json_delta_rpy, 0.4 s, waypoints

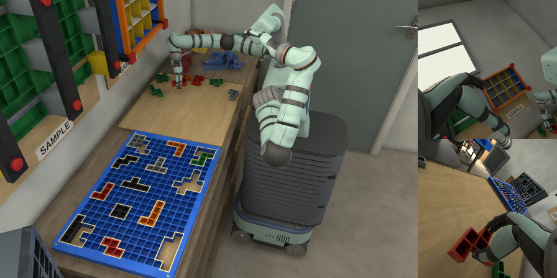R 601 -61 76, 0 0 -100, -37 93 0, 45, tips 13 11 104, 18 69 105, 3 69 105. L 197 266 474, 65 -49 -58, -63 7 -77, 81, tips 13 10 103, 18 -89 104, 3 -90 105. Base. Camera 51 1308 954, 21 -73 -65, -96 -29 2

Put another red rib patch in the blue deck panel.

{"right": {"position": {"x": 1.2, "y": 46.0, "z": 1.0}, "rotation": {"roll": -0.2, "pitch": 0.0, "yaw": -26.2}, "grip": 0.38, "thumb": {"thumb_x": 0.8, "thumb_y": 17.4, "thumb_z": -2.9}, "index": {"index_x": -0.2, "index_y": -10.0, "index_z": -1.0}, "middle": {"middle_x": 0.2, "middle_y": -7.5, "middle_z": -1.3}}, "left": {"position": {"x": -0.1, "y": 0.2, "z": 0.0}}}
